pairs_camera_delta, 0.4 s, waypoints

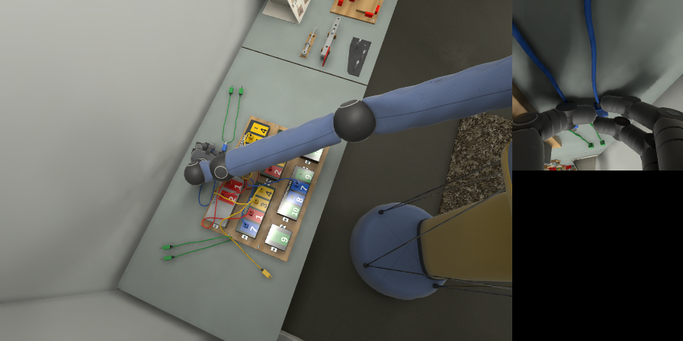R -175 -80 1244, 9 -35 93, -93 -36 -5, 0, tips 0 -13 157, 15 13 159, -15 5 159. Base. Camera 2005, -5 -32 -95

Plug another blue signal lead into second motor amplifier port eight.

position x=+0 y=-3 z=-7 rotation rx=+0.1 ry=+0.1 rz=-0.1 thumb thumb_x=+0 thumb_y=+16 thumb_z=-9 index index_x=+0 index_y=-15 index_z=-7 middle middle_x=+0 middle_y=-12 middle_z=-8 | base forward=+0 left=+0 turn_left=+0.0
